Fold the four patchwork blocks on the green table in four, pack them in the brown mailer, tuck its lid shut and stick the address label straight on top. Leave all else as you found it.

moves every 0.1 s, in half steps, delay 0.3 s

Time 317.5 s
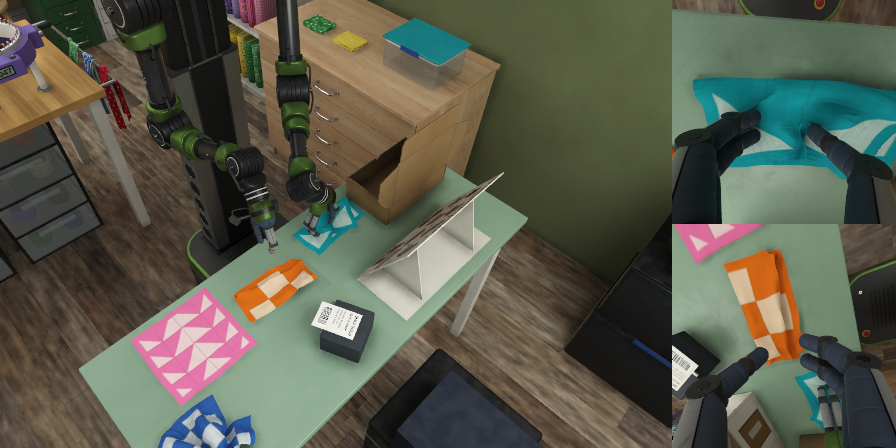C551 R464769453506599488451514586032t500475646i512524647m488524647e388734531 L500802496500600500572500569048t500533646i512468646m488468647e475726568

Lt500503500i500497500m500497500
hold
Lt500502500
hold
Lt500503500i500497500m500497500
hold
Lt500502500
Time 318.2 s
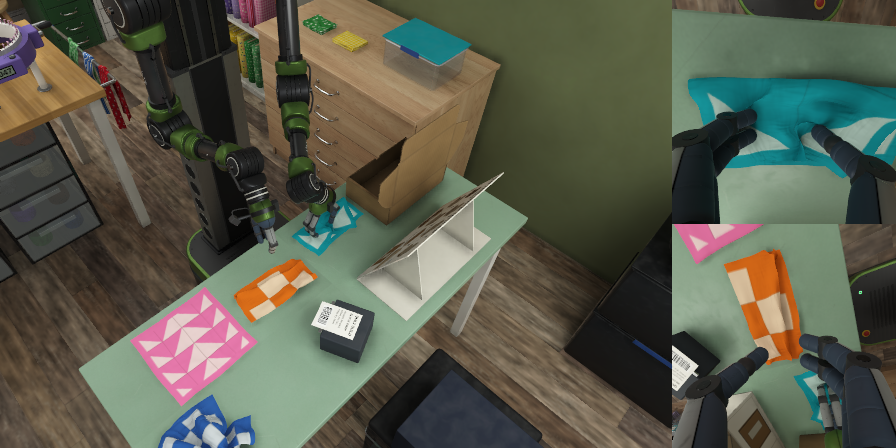C551 R464769453506599488451514586032t500475646i512524647m488524647e388734531 L500802496500600500572500569058t500538645i512463646m488463646e475726567

hold
Lt500503500i500496500m500497500
hold
Lt500502500
hold
L499500502t500502500i500497500m500497500
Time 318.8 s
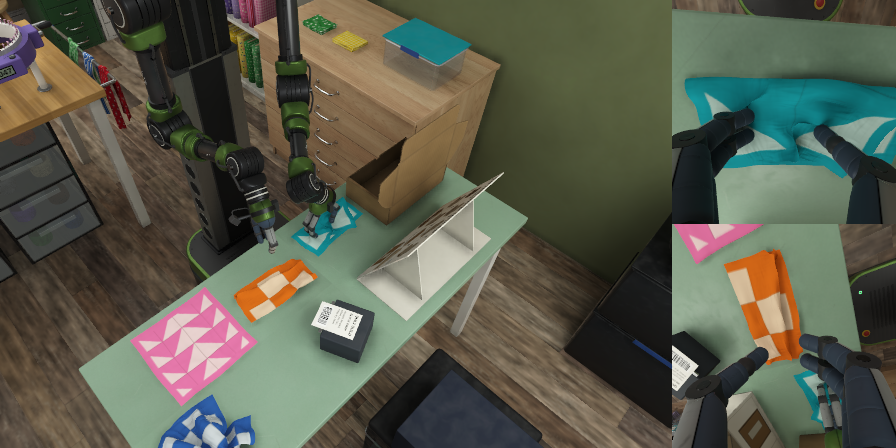C551 R464769453506599488451514586032t500475646i512524647m488524647e388734531 L500802496500600500572500569063t500541645i512461646m488461646e475726567

hold
Lt500502500
Lm500498500
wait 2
L501490503497500501500i500499501
L500480504495500504500t500499500i500501500m500501500
L500466504492500507500i500501500
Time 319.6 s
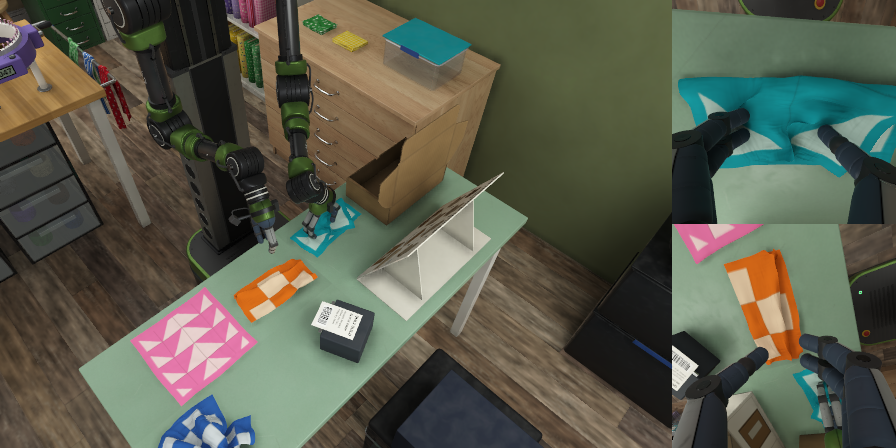C551 R464769453506599488451514586032t500475646i512524647m488524647e388734531 L500802496500600500572500569071t500545645i512457646m488457646e475726567

L500456504491500509500t500498500i500502500m500502500
L499450502490500510500t500495500i500503500m500504500
L498450503489500512500t500498500i500502500m500502500
L499456502490500510500t500496500i500504500m500503500
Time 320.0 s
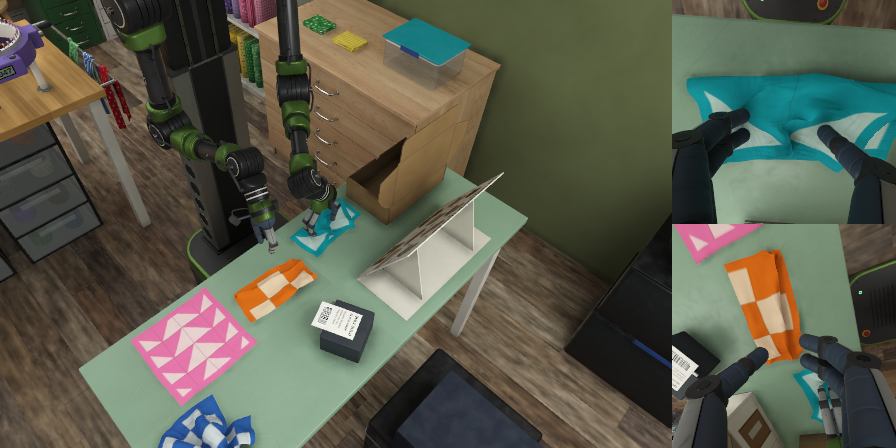C551 R464769453506599488451514586032t500475646i512524647m488524647e388734531 L500799496498600497572504569070t500544645i512457646m488457646e475727569

L500464504492498510500t500501500i500501500m500500501
Lm500499500
L499488502i500499500m500499500
hold
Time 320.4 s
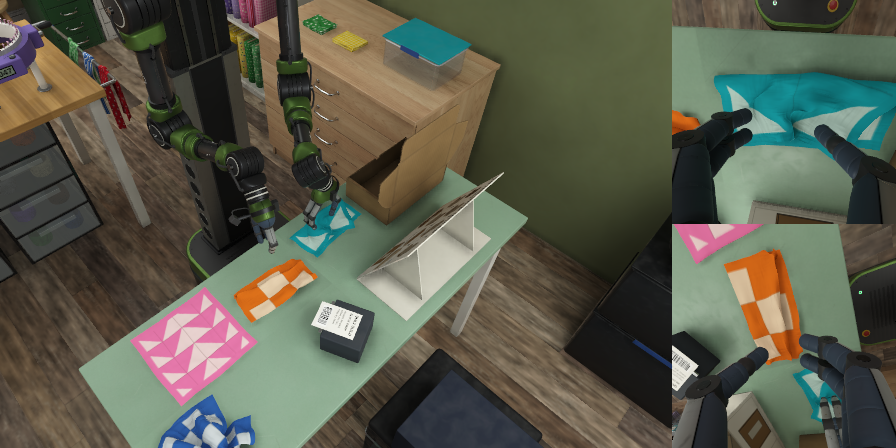C551 R464769453506599488451514586032t500475646i512524647m488524647e388734531 L500792496492599491572512569064t500540646i512460646m488460646e476728574

hold
hold
hold
R505500507 L504498505501508498500t500497500i500502500m500502500
R514502512502498501500 L510496508501516498500t500493500i500505500m500505500
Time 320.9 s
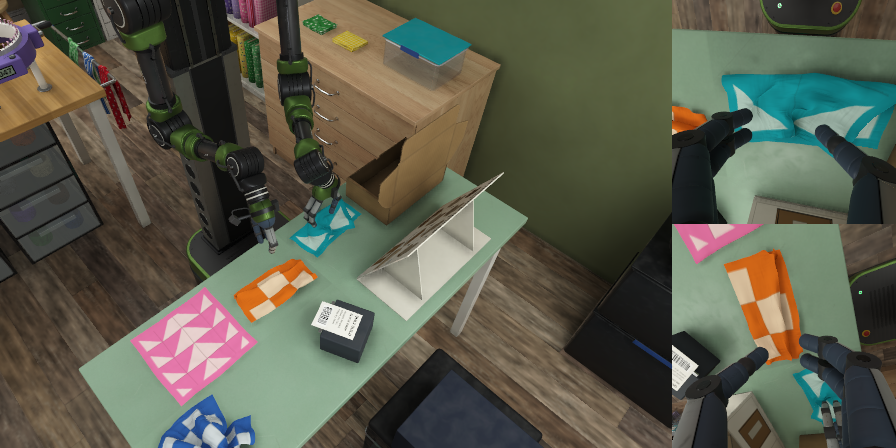C551 R464769453506599488451514586032t500475646i512524647m488524647e388734531 L500790496490599490571514569066t500542645i512459646m488459647e476729575

R523506520502496501500 L519496511501526498500t500498500i500502500m500502500
R531510526502494501500t500501500i500499500m500499500 L524494514500532496500t500491498i500508499m500508499
R535514528502492501500 L526496515500536496500t500499500i500503500m500503500
R536516529503492502500 L526496515500538496500t500494500i500504500m500504500
R536516529503492502500t500501500i500499500m500499500 L526496515500540496500t500500501
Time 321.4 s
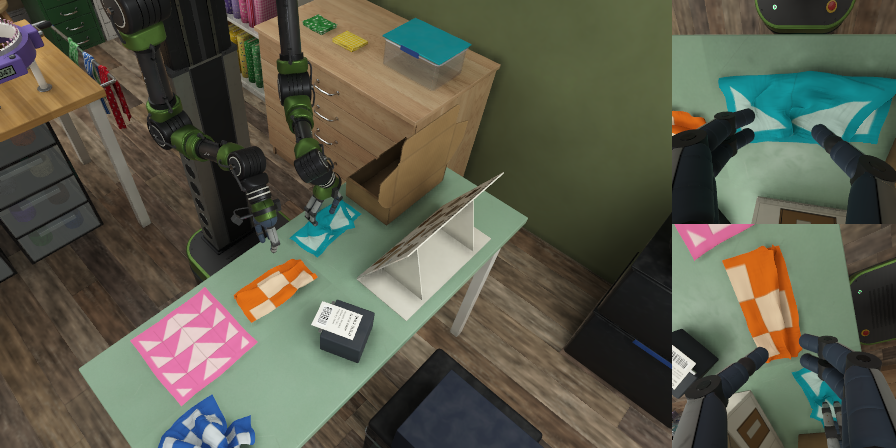C551 R465769454506599488450513586032t500475646i512524647m488524647e389734530 L501789497490599491576513564058t500537646i512462647m488462647e476729575

R535518531503492502500m500500501 L527496513500540496500t500495500i500504500m500504500
R535518528502492501500t500501500i500499500m500499500 L524496514501540494500t500499500i500503500m500503500
R533520527502492501500 L524496514502540497500t500495499i500503500m500504500
R531522526503492502500t500501500i500499500m500498500 L523498513502540497500t500487497i500509498m500509498
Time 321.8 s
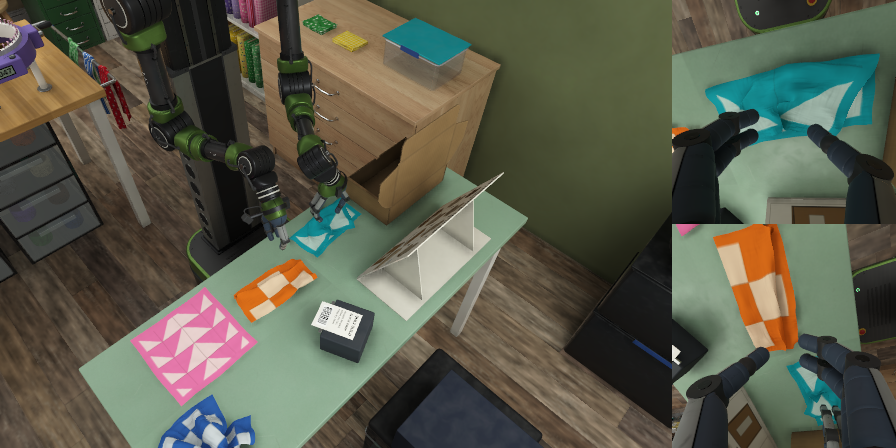C551 R471772458505599490447511584030t500476646i512523647m488523646e390734529 L505789499491599494587511547050t500533645i512467646m488466646e476730579

R531522526503492502500t500501500m500499500 L524498511500540496500t500496500i500505500m500505500
R531524526504492500500t500505498i500497499m500497499 L522498510500540496500i500501500m500501500
R531524526503492499500t500501500i500499500m500499500 L520498509501540494500t500496500i500504500m500505500
R529524526502492501500t500504499i500497499m500497499 L520498509500540496500t500499501i500502501m500502501
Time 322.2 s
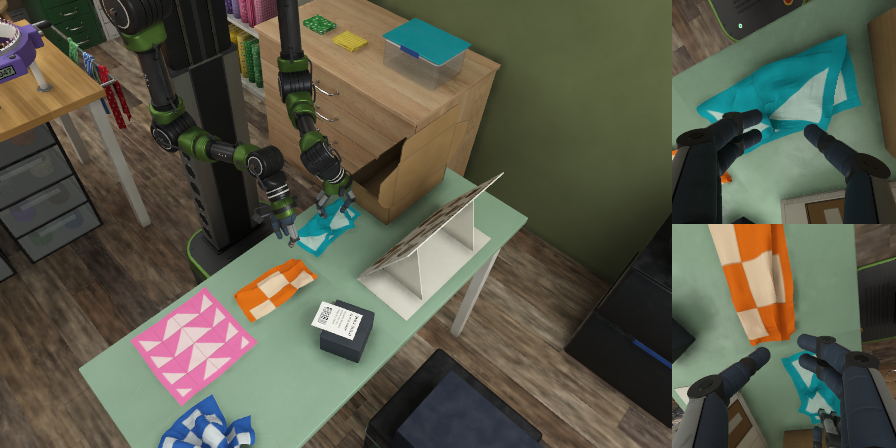C551 R477775462505600491443510582028t500477646i512522647m488522647e392734528 L509788501491600497596509527039t500527644i512471646m488471646e476731582

R528526525503492502500t500500501i500498500m500498500 L518500508500540496500t500497500i500502500m500502500
R529526523503494502500t500503499i500497499m500497499 L518500508500540496500t500491497i500508498m500508498
R530528524503494502500t500501500i500498500m500498500 L518500505500540496500t500500501i500501500m500501500
R532530525503494502500t500503499 L519502506498540495500t500496499i500504499m500504499
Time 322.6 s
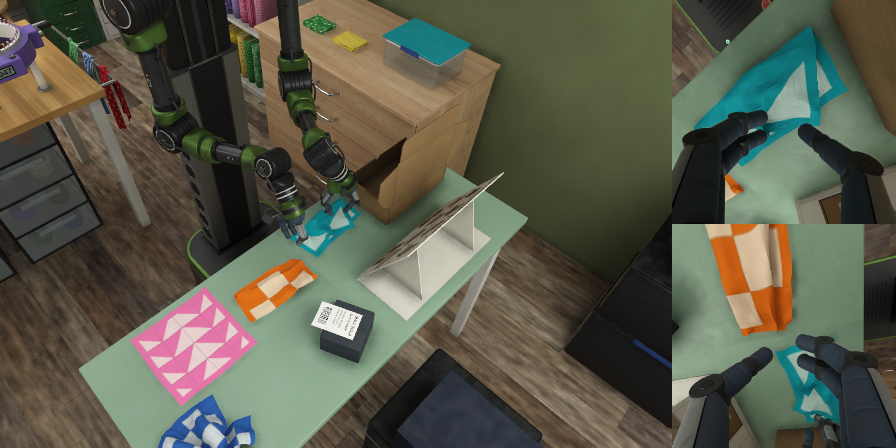C551 R482779466504600494439508579024t500480645i512520646m488520646e394734527 L513788502493600499600507505030t500523645i512476646m488476646e475732585

R531532526505494503500t500501501i500499501m500499501 L519506506497540496500t500501502i500500501m500500501
R529534526t500502500i500499500m500499500 L519510506497540496500t500498500
R529534523504496505500t500501501i500498501m500498501 L518510505497542496500t500492498i500506499m500506499
R526536519503494504500t500503499i500497499m500497499 L516514504497540496500t500499501i500503501m500504501
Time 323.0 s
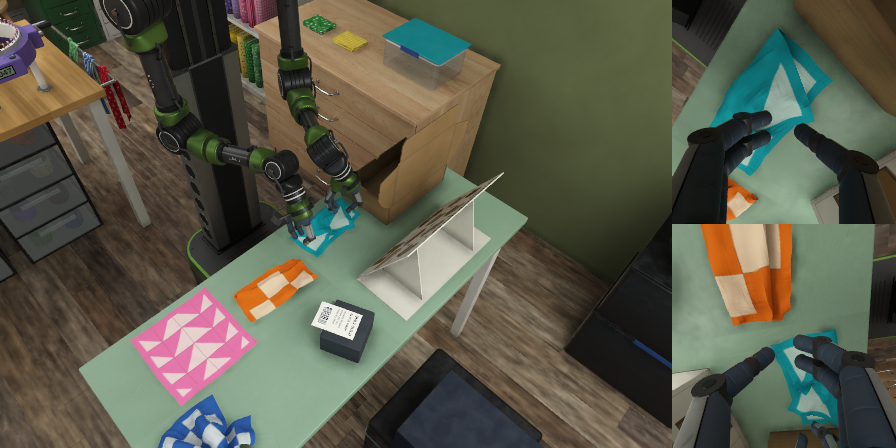C551 R487784470503600495437506577019t500482645i512518646m488518646e397734525 L516788503496600501598505483024t500520645i512479646m488479646e475732588

R519538515503494504500t500501500i500498500m500498500 L513518505497540496500t500497499i500503499m500503499
R512540511503494502500t500503499i500497499m500497499 L511520504497540496500t500502502i500500501m500500501
R507540508503496502500t500500501i500499501m500499501 L508524502498538495500t500498500i500502500m500502500
R504538505t500502499i500498499m500498499 L503530502499530497500t500491497i500507498m500507498
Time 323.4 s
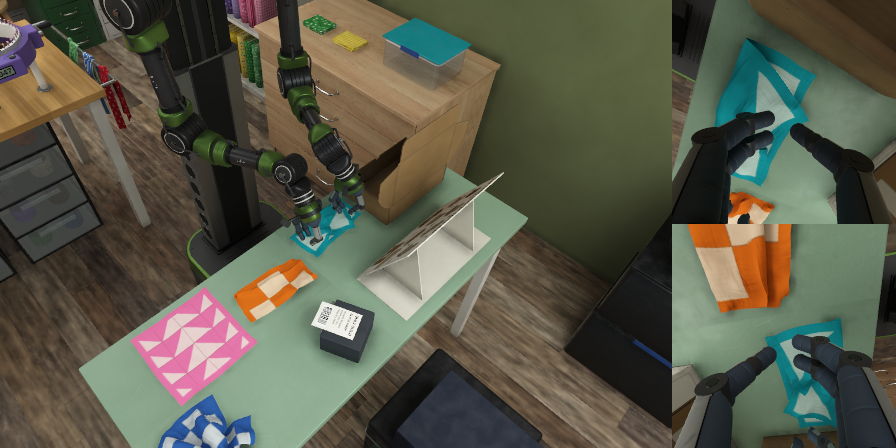C551 R491789474501600498435502576016t500484645i512516647m488516647e400734524 L519790504497600500592503461015t500515644i512483646m488483646e475733592

R501538503t500499500i500501500m500501500 L502536501499520497500t500499500i500500501m500501500
R499532502t500499500i500500501m500500501 L501538503t500496499i500503499m500503499
R497528501i500501501m500501501 L499536502t500505502i500499501m500499501
L499526502m500499501
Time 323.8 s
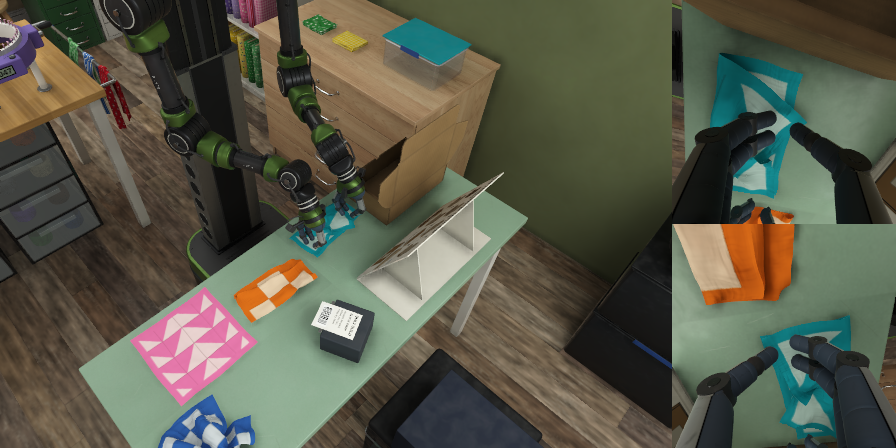C551 R493796475499600500433500574012t500485645i512514646m488514646e403733523 L521794504499600500582500443011t500513644i512485646m488485646e474733594

hold
R499502502 Li500500501
hold
hold
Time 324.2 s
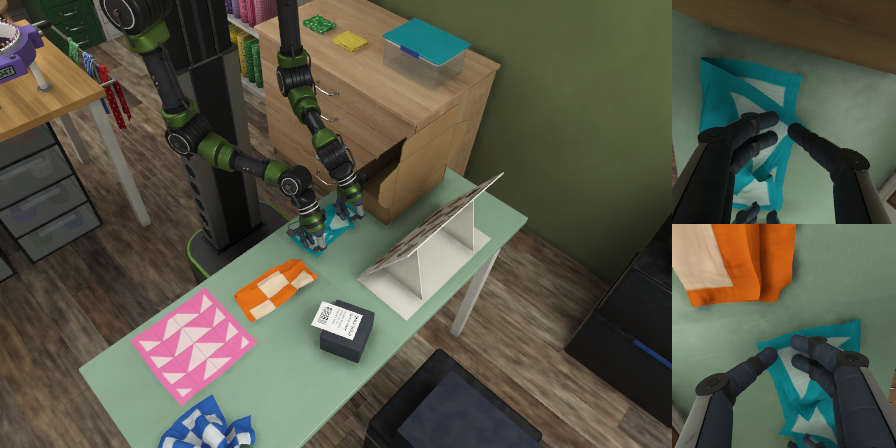C551 R493801475499600500432500574013t500485645i512515647m488515647e403733523 L521800504500600500580500440010t500514645i512486646m488486646e474733594

hold
hold
hold
L497498501
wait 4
R499500502 L498500499
R499502502
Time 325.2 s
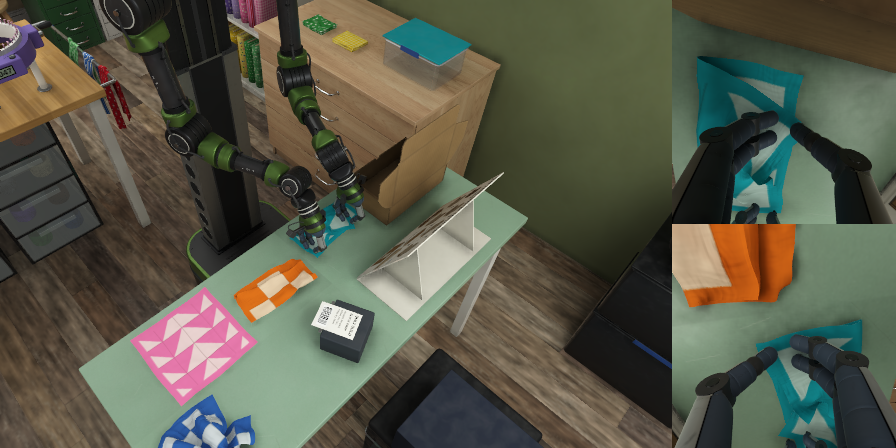C551 R493801475499600500432500574013t500485645i512515647m488515647e403733523 L521801504500600500580500440012t500515645i512486647m488486646e474733594

hold
R499502502
hold
R497502501
L499500502
R497502501
R499504502
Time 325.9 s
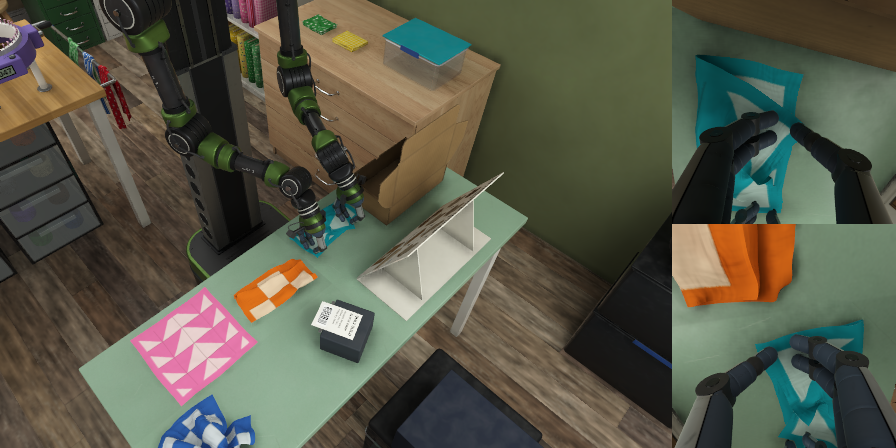C551 R493802475499600500432500574013t500485645i512515647m488515647e403733523 L521801504500600500580500440012t500515645i512486647m488486646e474733594

R499502502
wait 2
R498500499 L500500504
R495500497 L504500509
R493500496t500500501 L506500515
R490500497 L507498516
R490500497 L506498517
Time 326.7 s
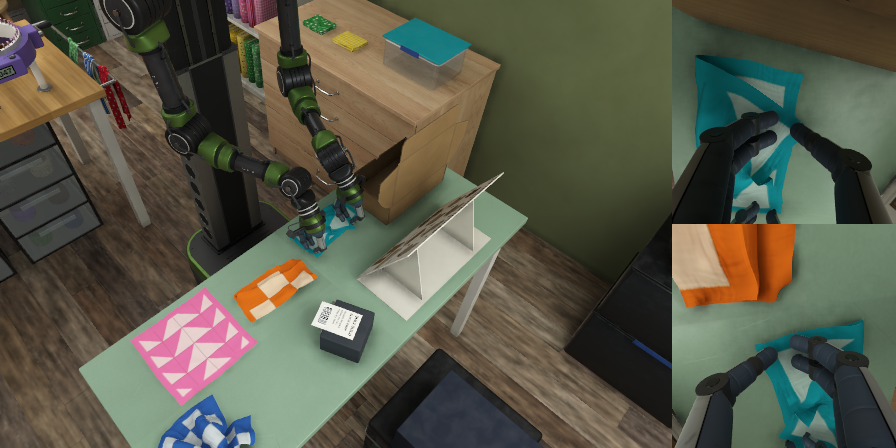C551 R493802475499600500432500574013t500485645i512514647m488514647e403733523 L521801504500600500580500440012t500515645i512486647m488486646e474733594

R489502496m500499500 L507500516
R489502496 L506500517
R489502496m500499500 L509500517
R489500496t500499500m500501500 L508500518
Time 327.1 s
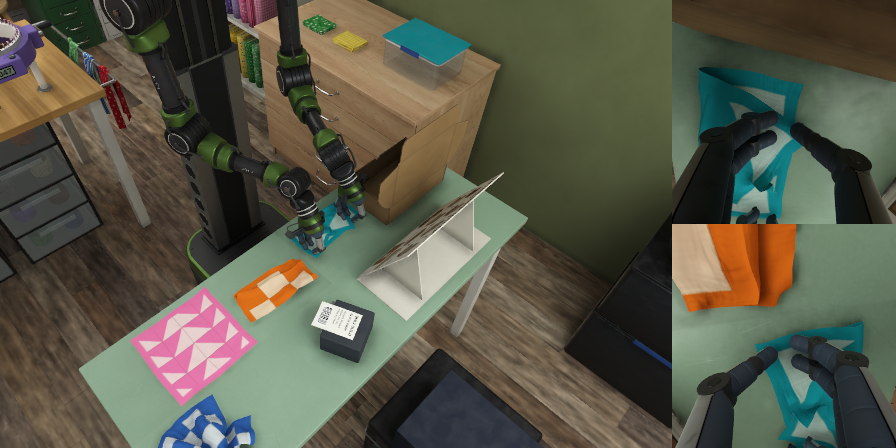C551 R492802474500600500432500574013t500485646i512514647m488515647e403733523 L522801506500600500580500440012t500515645i512486647m488486646e474734596

R489500496m500501500 L509500517
R489500496 L506500517
R491502495 L507500516
R493502496 L506500515
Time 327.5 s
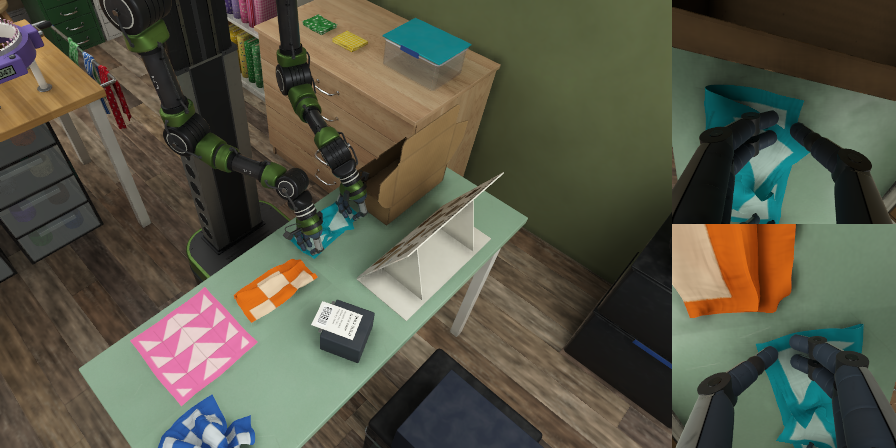C551 R491802474500600500432500574012t500485646i512514647m488514647e402733523 L523801509500600500580500440012t500515645i512486647m488486646e474734597

hold
R496500500
hold
hold
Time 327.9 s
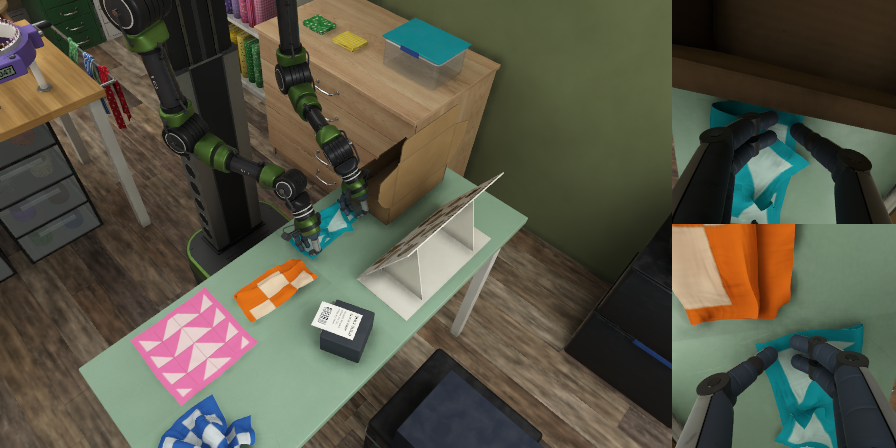C551 R490802473500600500432500574013t500485645i512514647m488514646e401734523 L525801511500600500580500440012t500515645i512486647m488486646e473734599

L499498502
Rt500498500 L499496502t500501500i500499500m500499500
R499490502 L499484502
R497478501t500497500i500502500m500502500 L497468501t500503500i500497500m500497500
R497462501 L497452498500498500500
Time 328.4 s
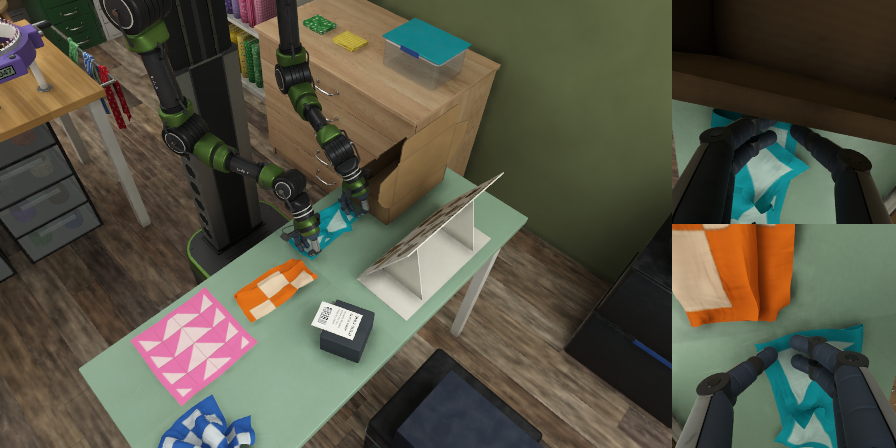C551 R489802473500600500432500574013t500485645i512514647m488514646e401734523 L525802512500600500580500440012t500515645i512486647m488486646e473734599

R497452498i500503500m500503500 L495446497500494500500t500503500i500497500m500497500
R493450496 L491448495501482503500
R490450494498502499500t500499500i500502500m500502500 L488454493501472503500t500502500i500498500m500498500
R484454491497504496500 L484462489502462505500
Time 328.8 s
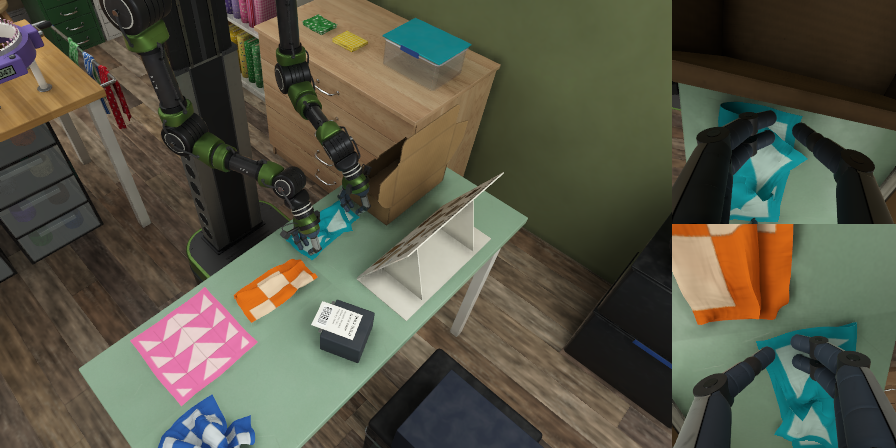C551 R489799473500600500432500574017t500482645i512516647m488516646e400734524 L525797512500600500580500440017t500518645i512483647m488483646e473734600

R479458488497506496500t500499500i500501500m500502500 L478466483502460505500
R475460484497506496500t500499500i500501500m500501500 L472470480502458505500t500501500i500499500m500499500
R471462479495506497500t500498500i500502500m500502500 L467472477502458505500t500501500i500498500m500498500
R465462473495504497500t500499500i500501500m500501500 L464476475502456505500t500501500
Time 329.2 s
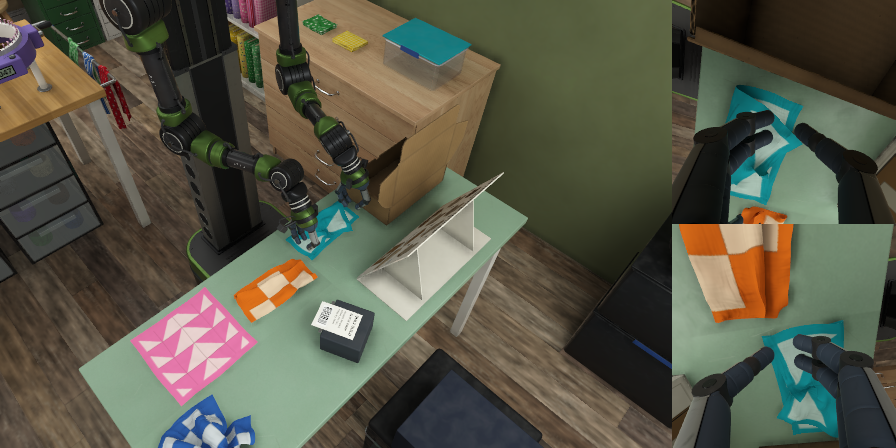C551 R487791472500600499433501574020t500481645i512518647m488518647e399734524 L523790510498600500588502453022t500520645i512481647m488481646e473734598

R461464471495504497500t500498500i500502500m500501500 L463478472502458505500t500502500m500498500
R457466467496504495500t500499500i500501500m500501500 L461482471503458504500
R455468466497506496500t500499500i500502500m500502500 L460486469503458504500t500502500i500498500
R453470465497506498500t500499500i500501500m500501500 L460490469503458504500m500499500
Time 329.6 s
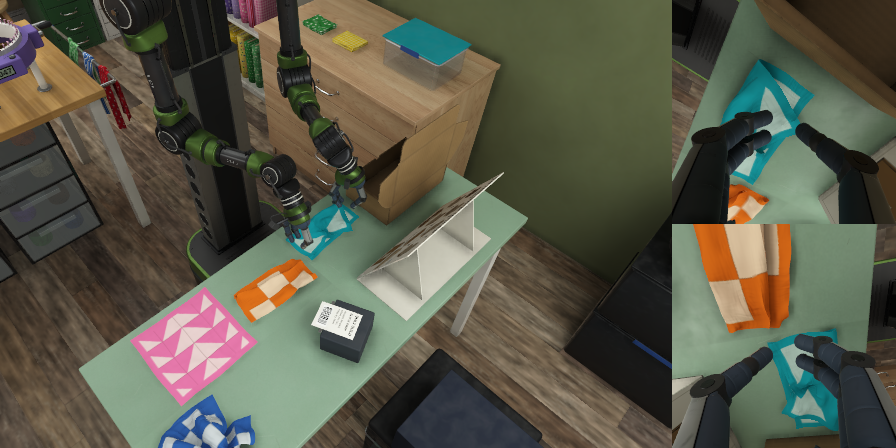C551 R483785468502600497436504576023t500480645i512519647m488519647e395734526 L518786506495600500597505475024t500521645i512480647m488480646e474733593

R454468463495506497500i500501500m500501500 L461492471502456505500t500501500m500499500
R455470466495506497500t500499500m500501500 L461494471502458505500
R455472466495506497500t500499500i500501500 L461498471499458506500t500501500i500499500m500499500
R457472467495506497500t500499500m500501500 L462500470497458505500
